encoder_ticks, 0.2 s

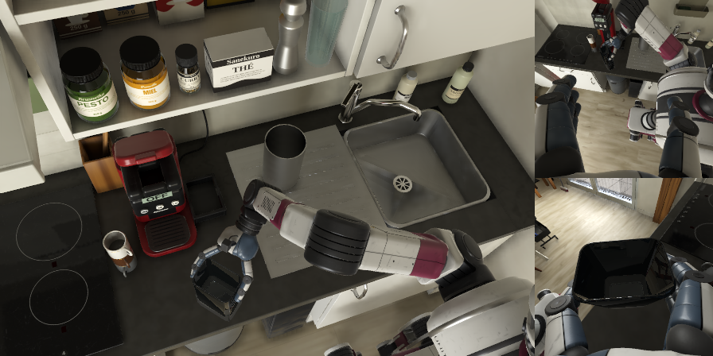R joints 127 5 -49 108 99 -83 -55, 532 -401 179, 62 51 -60, 64 -77 0, 101, tips 0 -59 147, 23 57 148, 0 59 149, -23 57 147. L joints 149 50 97 104 -30 -74 81, 299 75 608, 15 -75 -64, -99 -14 -7, 126, tips 0 76 145, 23 -74 147, 0 -74 147, -23 -74 147. Torso joints 272. Camera 609 -45 1322, -21 -45 -87, -94 33 6
3497,2107,1495,3282,3169,1109,1421,101,0,-59,147,23,57,148,0,59,149,-23,57,147,3739,2620,3149,3229,1706,1205,2971,126,0,76,145,23,-74,147,0,-74,147,-23,-74,147,272

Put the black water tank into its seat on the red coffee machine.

3510,2135,1459,3297,3179,1107,1427,86,0,-37,149,23,38,148,0,51,150,-23,37,148,3739,2620,3149,3229,1706,1205,2971,126,0,76,145,23,-74,147,0,-74,147,-23,-74,147,272
